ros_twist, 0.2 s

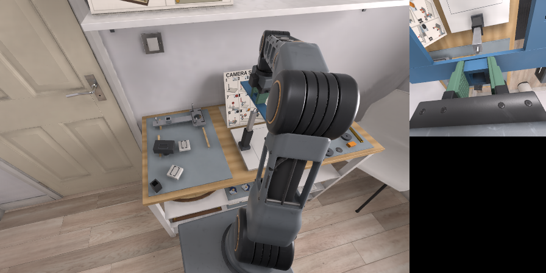R 479 -186 334, 0 0 -100, -100 2 0, 32. Base. Head -15 50. Camera 15 146 738, 62 -17 -77, -26 -97 0

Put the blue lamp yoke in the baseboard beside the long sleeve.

twist: {linear: {x: 0.001, y: -0.001, z: -0.052}, angular: {x: 0.00, y: 0.00, z: 0.00}}
gripper: {position: 0.000}
cmd_vel: {linear: {x: 0.000, y: 0.000}, angular: {z: 0.00}}
head: {pan: 0.00, tilt: 0.00}
